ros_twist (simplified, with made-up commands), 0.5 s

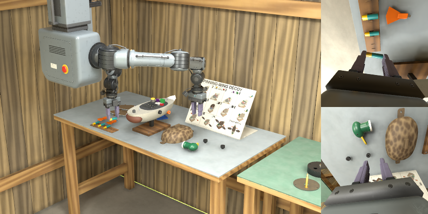R 537 -400 982, 0 0 -100, 0 100 0, 33. L 346 97 895, 1 0 -100, 97 -25 1, 48. Base. Camera -1512 -1988 1941, 70 63 -34, 67 -74 -1

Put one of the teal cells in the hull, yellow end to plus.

right_twist: {linear: {x: 0.000, y: 0.000, z: 0.000}, angular: {x: 0.00, y: 0.00, z: 0.00}}
right_gripper: {position: 0.033}
left_twist: {linear: {x: 0.030, y: -0.034, z: 0.131}, angular: {x: 0.00, y: 0.00, z: -1.30}}
left_gripper: {position: 0.038}
cmd_vel: {linear: {x: 0.000, y: 0.000}, angular: {z: 0.000}}
